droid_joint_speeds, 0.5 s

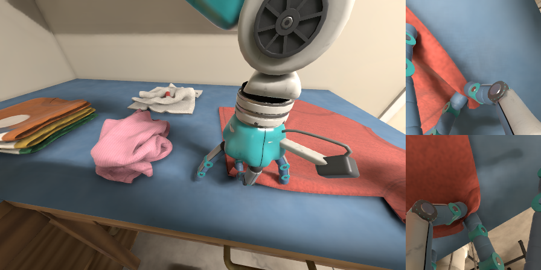R joints 27 86 -49 139 69 -76 -125, 269 -355 25, 0 0 -100, -99 -11 0, 0, tips 0 -18 122, 85 0 118, 0 -5 122, -75 0 122. L joints 100 13 -103 100 -88 58 -69, 318 -33 22, 0 0 -100, -99 -11 0, 0, tips 0 -4 119, 75 0 122, 0 -17 120, -76 0 122. Torso joints 425. Base. Head 9 37. Camera 163 13 231, 79 12 -61, 15 -99 0

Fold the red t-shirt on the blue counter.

[-0.53, -0.07, 0.49, 0.14, -0.11, -0.15, -0.03, 1.00, 0.000, 0.000, 0.000, 0.000, 0.000, 0.000, 0.000, 0.000, 0.000, 0.000, 0.000, 0.000, 0.03, -0.04, -0.01, 0.16, -0.08, -0.02, 0.22, 1.00, 0.000, 0.000, 0.000, 0.000, 0.000, 0.000, 0.000, 0.000, 0.000, 0.000, 0.000, 0.000, 0.001, 0.000, 0.000, 0.000, 0.00, 0.00]
